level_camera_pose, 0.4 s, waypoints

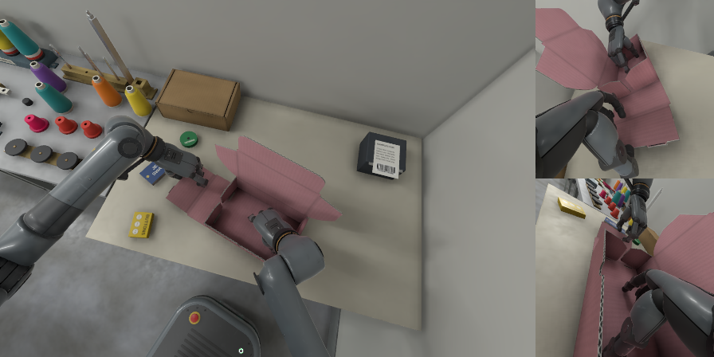R 22 680 122, -1 100 4, -52 -4 85, 68, tips 17 -14 121, 28 97 126, 6 44 75, -13 40 67. L -194 666 269, 5 100 0, -98 5 18, 31, tips 16 -13 109, 27 -76 109, 6 -44 75, -13 -40 66. Base. Camera 695, 5 92 39, 100 -5 0
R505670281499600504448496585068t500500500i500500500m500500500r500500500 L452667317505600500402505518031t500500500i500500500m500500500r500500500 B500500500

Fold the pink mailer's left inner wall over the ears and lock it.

R506673280499600503448497585053t501506501i499493501r500500499 L453667317505600499402505517012t504493497
